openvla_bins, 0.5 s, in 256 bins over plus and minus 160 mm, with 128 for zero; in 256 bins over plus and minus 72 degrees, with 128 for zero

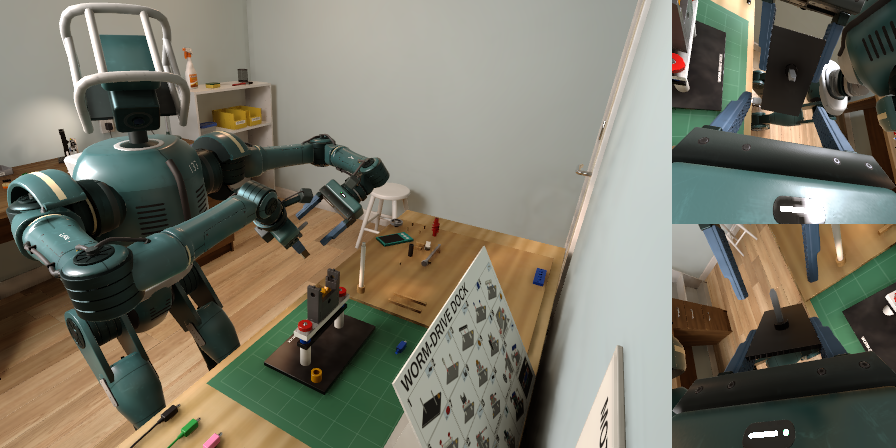R -109 31 961, 19 37 91, 65 65 -40, 69. L -57 8 1005, -74 66 -11, -64 -65 40, 86. Base. Camera 637, 3 -91 -42

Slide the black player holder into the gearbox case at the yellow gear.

128 128 128 128 128 128 138 137 120 129 128 128 128 200 128 128 128
